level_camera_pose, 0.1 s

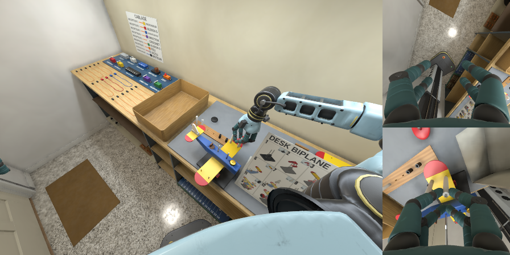R 218 502 345, -17 98 -8, 37 -1 -93, 6, tips 19 -12 130, 19 11 131, -19 4 131, -19 -7 131. L -441 284 86, 0 100 0, 27 0 96, 56, tips 19 36 131, 19 -36 131, -19 -36 131, -19 36 131. Base. Head -21 50. Camera 698, 0 77 64, 100 0 0
R555626336483598492537499407006t500500500i500500500m500500500r500500500 L390571271500600500527500596056t500500500i500500500m500500500r500500500 B500500500 E500500

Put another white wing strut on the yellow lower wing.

R555627336483598492537499407000t500510497i500484493m500485492r500514493 L390571271500600500527500596057t500501500r500501500
